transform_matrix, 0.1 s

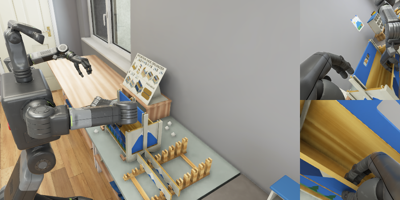R 406 47 930, 0 0 -100, 100 -4 0, 4, tips 14 37 124, 24 55 126, 6 56 125, -10 40 59, -20 37 56. L 336 356 1183, 25 -43 -87, -43 75 -50, 60, tips 15 -9 124, 24 -84 125, 6 -84 125, -10 -40 66, -21 -39 60. Base. Camera -2 -944 1719, 48 73 -49, 85 -53 4
right matrix: 0.038 0.999 -0.004 0.406 0.999 -0.038 -0.004 0.047 -0.004 -0.004 -1.000 0.930; gripper: 0.004; thumb: 0.014 0.037 0.124; index: 0.024 0.055 0.126; middle: 0.006 0.056 0.125; ring: -0.010 0.040 0.059; little: -0.020 0.037 0.056
left matrix: -0.869 -0.428 0.248 0.336 -0.495 0.755 -0.430 0.356 -0.003 -0.497 -0.868 1.183; gripper: 0.060; thumb: 0.015 -0.009 0.124; index: 0.024 -0.084 0.125; middle: 0.006 -0.084 0.125; ring: -0.010 -0.040 0.066; little: -0.021 -0.039 0.060
base: 0.000 0.000 0.000

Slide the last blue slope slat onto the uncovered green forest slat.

right matrix: 0.039 0.999 -0.003 0.406 0.999 -0.039 -0.004 0.046 -0.004 -0.003 -1.000 0.927; gripper: 0.000; thumb: 0.017 0.056 0.116; index: 0.021 0.042 0.121; middle: 0.005 0.047 0.121; ring: -0.010 0.040 0.058; little: -0.019 0.037 0.056
left matrix: -0.869 -0.428 0.249 0.335 -0.495 0.755 -0.431 0.355 -0.003 -0.497 -0.868 1.183; gripper: 0.059; thumb: 0.015 -0.010 0.124; little: -0.021 -0.038 0.059
